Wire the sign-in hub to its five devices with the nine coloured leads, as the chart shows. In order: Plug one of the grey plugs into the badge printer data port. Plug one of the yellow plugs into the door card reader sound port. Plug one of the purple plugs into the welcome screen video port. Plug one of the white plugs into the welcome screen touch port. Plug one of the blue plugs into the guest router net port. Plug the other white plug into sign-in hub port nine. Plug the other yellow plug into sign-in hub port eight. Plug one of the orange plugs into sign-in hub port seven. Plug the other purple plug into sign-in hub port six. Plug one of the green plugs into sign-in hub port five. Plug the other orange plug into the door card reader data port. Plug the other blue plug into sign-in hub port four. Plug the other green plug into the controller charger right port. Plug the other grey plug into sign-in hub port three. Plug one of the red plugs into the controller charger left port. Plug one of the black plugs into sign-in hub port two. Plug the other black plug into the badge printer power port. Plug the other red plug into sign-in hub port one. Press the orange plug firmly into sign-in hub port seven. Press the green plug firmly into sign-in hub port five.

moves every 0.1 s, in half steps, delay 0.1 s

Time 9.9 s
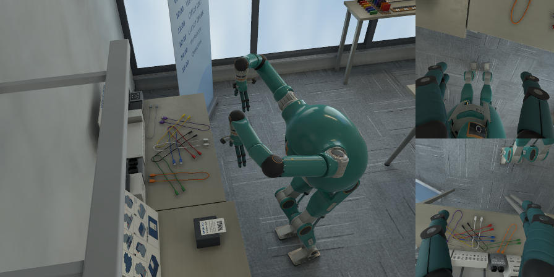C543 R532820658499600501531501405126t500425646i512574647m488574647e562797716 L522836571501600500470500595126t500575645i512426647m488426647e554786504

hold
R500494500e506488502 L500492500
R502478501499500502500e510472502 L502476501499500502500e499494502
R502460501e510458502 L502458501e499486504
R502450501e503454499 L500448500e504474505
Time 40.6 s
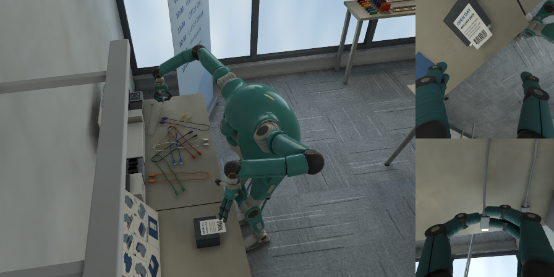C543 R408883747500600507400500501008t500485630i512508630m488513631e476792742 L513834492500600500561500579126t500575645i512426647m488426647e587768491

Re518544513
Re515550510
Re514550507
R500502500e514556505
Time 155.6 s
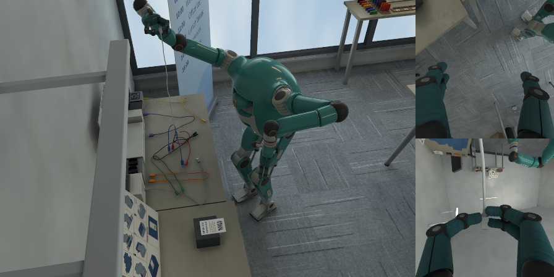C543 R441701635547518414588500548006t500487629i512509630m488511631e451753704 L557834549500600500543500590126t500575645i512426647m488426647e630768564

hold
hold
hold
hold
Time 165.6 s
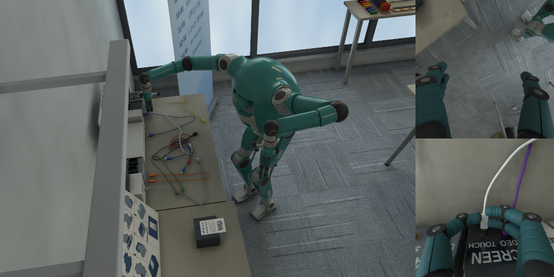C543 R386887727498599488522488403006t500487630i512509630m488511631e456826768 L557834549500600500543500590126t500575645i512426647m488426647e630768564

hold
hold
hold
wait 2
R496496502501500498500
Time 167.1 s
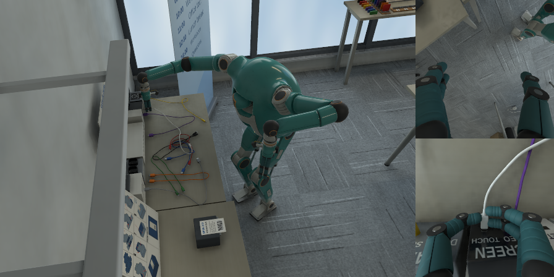C543 R384886728499599488522489403006t500487630i512509630m488511631e454826766 L557834549500600500543500590126t500575645i512426647m488426647e630768564

R494504498
R494504498
R494502498
R491498499
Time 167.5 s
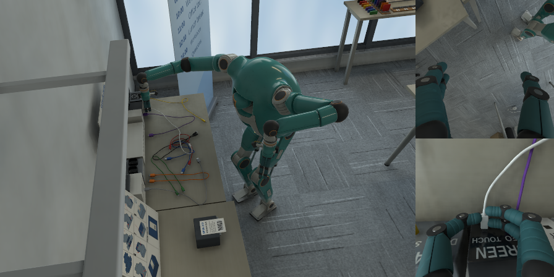C543 R383887728499599488522489403006t500487630i512509630m488511631e453826764 L557834549500600500543500590126t500575645i512426647m488426647e630768564

R490496498
R487496498
R484498499
R482498497
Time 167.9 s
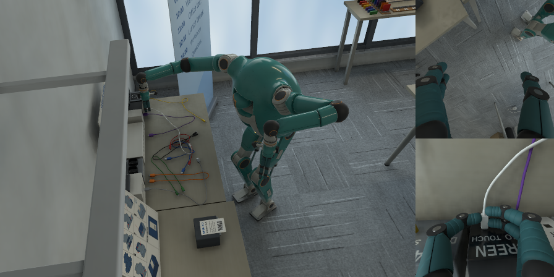C543 R383886728499599488522489403005t500487630i512508630m488511631e453826763 L557834549500600500543500590126t500575645i512426647m488426647e630768564

R478498497
R478498497499500502500
R480498498
hold
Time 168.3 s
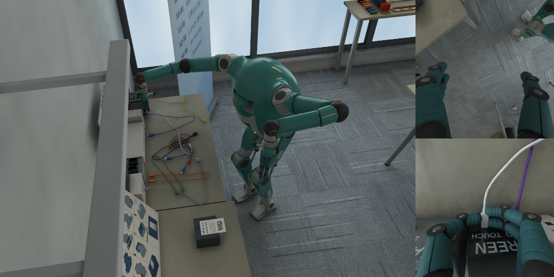C543 R381887728500599488522489403006t500487630i512509630m488511631e451826761 L557834549500600500543500590126t500575645i512426647m488426647e630768564

hold
hold
hold
R493496500t500510493i500493496m500490494
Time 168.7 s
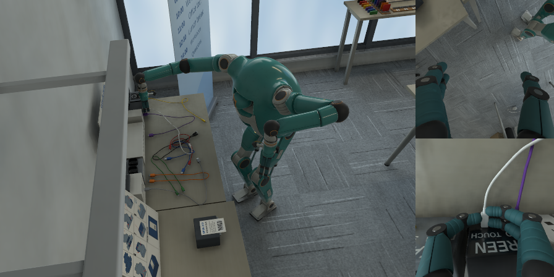C543 R381887727499599488522489403006t500487629i512509630m488511631e451826761 L557834549500600500543501590126t500575645i512426647m488426647e630768564

R499496502t500504497i500499499m500496497
R502498501t500497500i500506501m500504499
Rt500494501i500508501m500506499
Rt500494500i500508501m500506499
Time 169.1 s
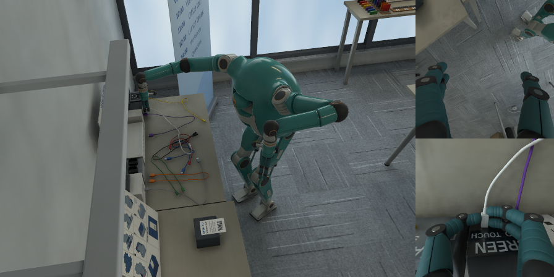C543 R381886728498599488522489403010t500486630i512512630m488514631e452826763 L557834549500600500543500590126t500575645i512426647m488426647e630768565

R502498501m500504500
R503494502i500502500m500501500
R507482500t500497500i500503500m500503500
R520462489t500497500i500503500
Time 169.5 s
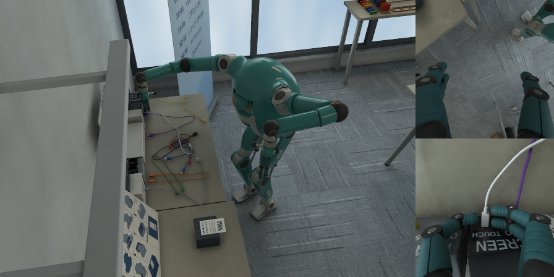C543 R382885728498599488522489403020t500481629i512518631m488518630e452826763 L557834549500600500543500590126t500575645i512426647m488426647e630768564

R533446474502500501500
R540450445
R541462416502500501500
R542478400503500499500
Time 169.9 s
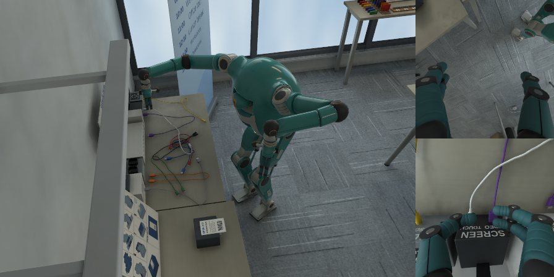C543 R389875719497599489522489403025t500478629i512521631m488520630e454823767 L557834549500600500543500590126t500575645i512426647m488426647e630768564

R543490396503502499500
R544498394502502501500
R543500393503500502500
R543500393503500502500
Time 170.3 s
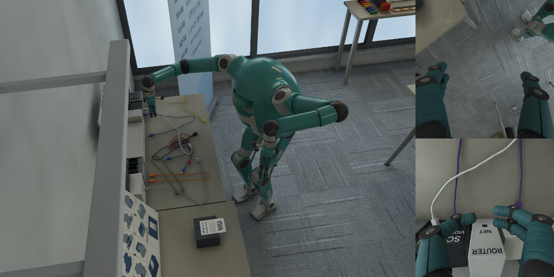C543 R398873696497600491521492403026t500478629i512521631m488521630e450826759 L557834549500600500543500590126t500575645i512426647m488426647e630768564

R543500393503500502500
R543500396504502501500
R543500396e483508420
R543502393502500501500e483498420
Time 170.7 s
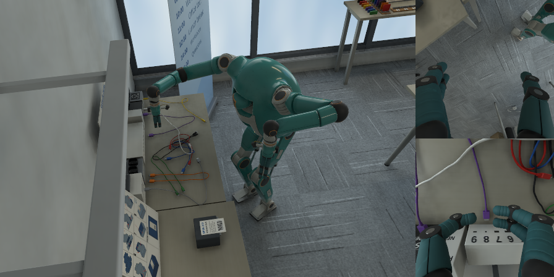C543 R408872672496600494520495402026t500478629i512521631m488521630e446831743 L557834549500600500543500590126t500575645i512426647m488426647e630768564

R543502393503500502500e487500413
R544502394503502502500e491492411
R543502393e495486409
R541508395502500501500
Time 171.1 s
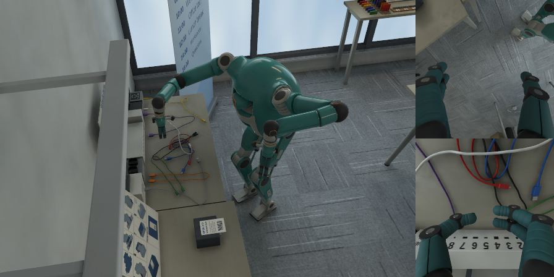C543 R417873649494600496520498402026t500478629i512521631m488521630e443830724 L557833549500600499543501590126t500575645i512426647m488426647e630768564

R544520399503500502500
R539530413
R531538427
R523536450500500500500
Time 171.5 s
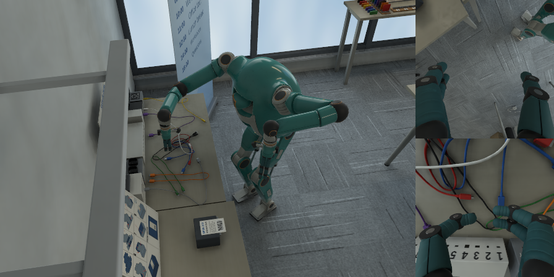C543 R426878628494600499520500402026t500478629i512521631m488521630e445830704 L557834549500600500543500590126t500575645i512426647m488426647e630768564

R513526470
R506516487
R502504497
hold
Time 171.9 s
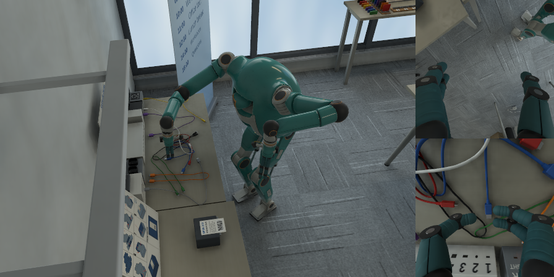C543 R429883622494600499519500402026t500478629i512521631m488521630e448832697 L557834549500600500543500590126t500575645i512426647m488426647e630768564

R500500500
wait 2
R501528496500498500500
R502554494500496500500
R502556494
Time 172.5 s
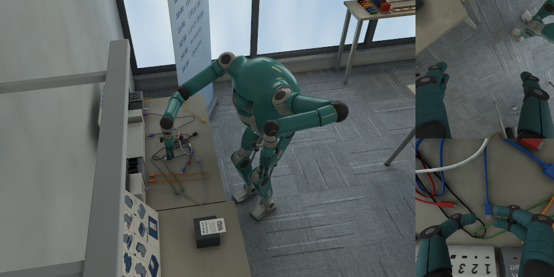C543 R429885622494600498520500402026t500478629i512521631m488521630e449833696 L557833549500600500543500590126t500575645i512426647m488426647e630768564

R499540497499498502500
R500522500
hold
hold
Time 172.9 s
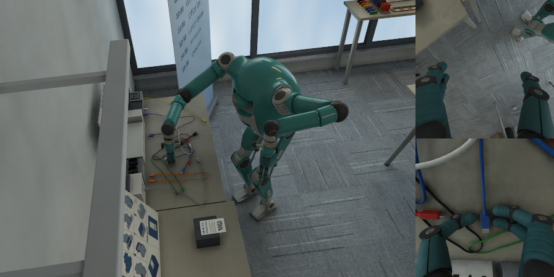C543 R429893621493600498522499402025t500478629i512520629m488521630e451836695 L557833549500600500543500590126t500575645i512426647m488426647e630768564

hold
R501504503i500501502
R501502503t500505500i500497501m500496500
Rt500506500m500495500
Ri500496501
Rt500503500i500496501m500495500
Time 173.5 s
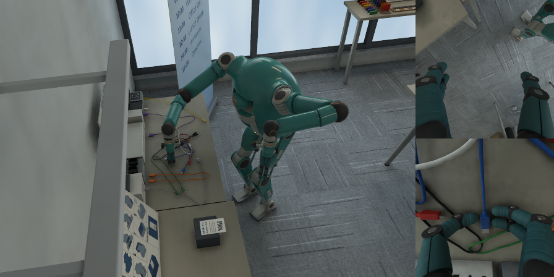C543 R429893621493600498522499402019t500482629i512518629m488518630e451837696 L557834549500600500543500590126t500575645i512426647m488426647e630768564

Rt500502500i500496501m500495500
Rt500503500i500496501m500495500
Rt500498500i500496501m500501500
Ri500496501m500501500
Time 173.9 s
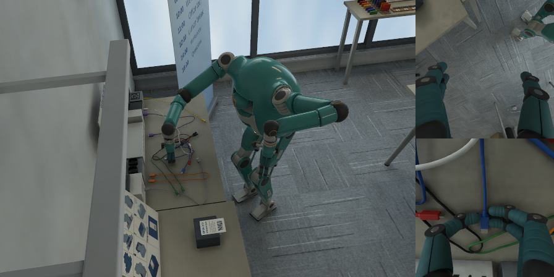C543 R429893621493600498522499402012t500485629i512514630m488513631e451837696 L557834549500600500543500590126t500575645i512426647m488426647e630768564

Ri500496501
Ri500496501
Ri500496501
Ri500496501
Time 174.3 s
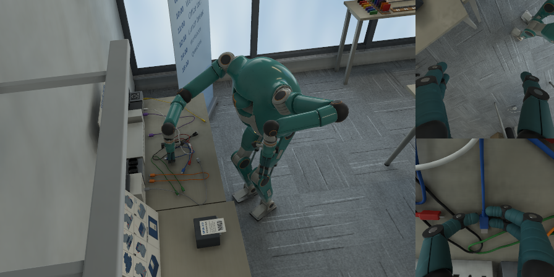C543 R429893621493600498522499402012t500482629i512509630m488514631e451837696 L557834549500600500543500590126t500575645i512426647m488426647e630768564

Rt500503499i500501500m500499499
Rt500506498i500499499m500497498
Rt500508496i500498498m500495497
Rt500508497i500496498m500494498
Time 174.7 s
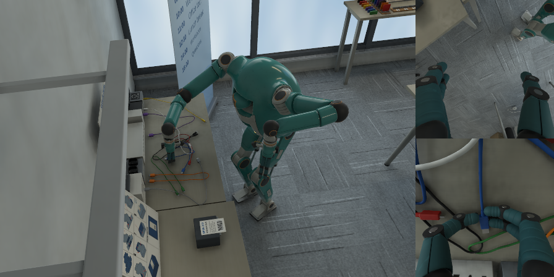C543 R429893621493600498522499402010t500484629i512507629m488514630e451837696 L557834549500600500543500590126t500575645i512426647m488426647e630768564

Ri500495498
hold
R499500502m500494498
R499490502
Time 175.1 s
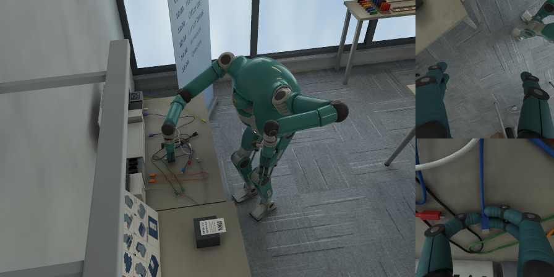C543 R429893621493600498522500402008t500485629i512508629m488513630e451837696 L557834549500600500543500590126t500575645i512426647m488426647e630768564

R499476502
R499460497
R499454497
R500460500
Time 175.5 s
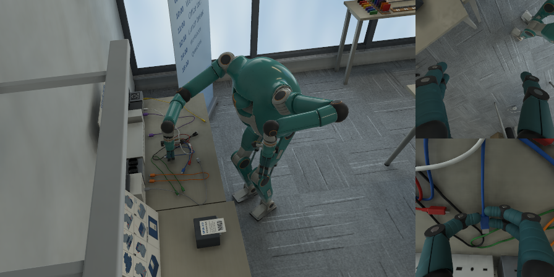C543 R429888621493600498522500402008t500485629i512508630m488513631e450835696 L557834549500600500543500590126t500575645i512426647m488426647e630768564

R500470500
R500484500
hold
hold
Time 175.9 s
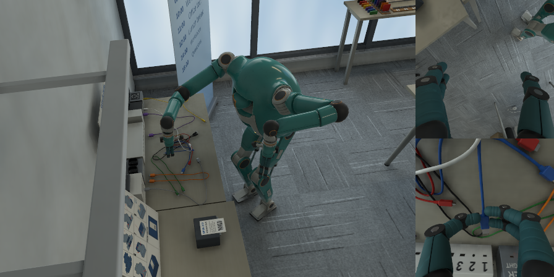C543 R429882621493600498522500402008t500485629i512508630m488513631e448832696 L557834549500600500543500590126t500575645i512426647m488426647e630768564

hold
hold
hold
hold
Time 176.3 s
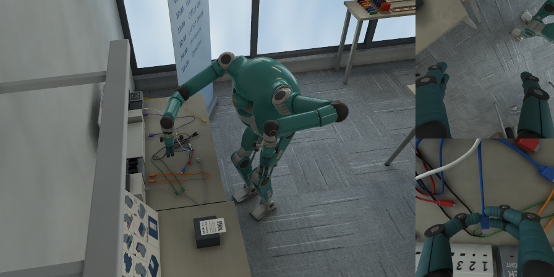C543 R429882621493600498522500402008t500485629i512508630m488513631e448832696 L557834549500600500543500590126t500575645i512426647m488426647e630768564

hold
R501492527502508501500
R502482557501516503500
R500480573499522504500
